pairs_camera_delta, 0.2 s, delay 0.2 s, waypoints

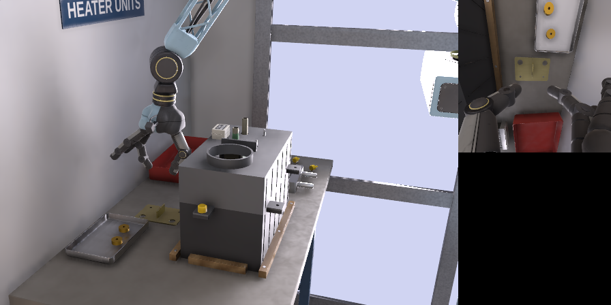R -186 33 1311, -10 92 38, -95 -20 23, 51, tips 0 -38 176, 30 124 157, 0 36 178, -30 122 160. Base. Camera 651, 2 -94 -35

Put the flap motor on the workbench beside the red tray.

position x=+26 y=-100 z=-38 rotation rx=-0.2 ry=+0.3 rz=-0.3 grip=+1 thumb thumb_x=+0 thumb_y=+0 thumb_z=+0 index index_x=+0 index_y=+0 index_z=-1 middle middle_x=+0 middle_y=+0 middle_z=+0 ring ring_x=+0 ring_y=+3 ring_z=-3 | base forward=+1 left=+0 turn_left=+0.0
